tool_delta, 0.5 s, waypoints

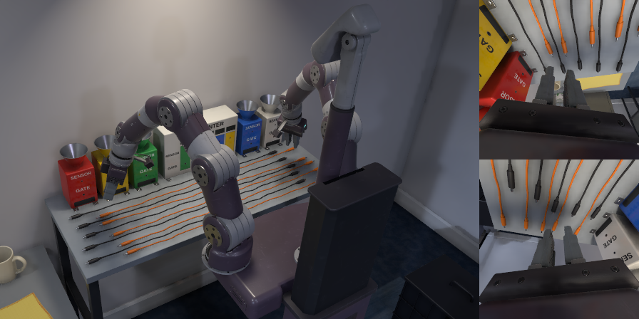R 263 990 1562, 17 95 28, -88 1 48, 20. L -330 990 1213, -32 95 -5, 14 -1 -99, 20. Base. Camera 1907, 4 57 82, 100 -7 0

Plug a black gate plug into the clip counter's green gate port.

R484576556518492547500 L428488573481492451500 B500500500
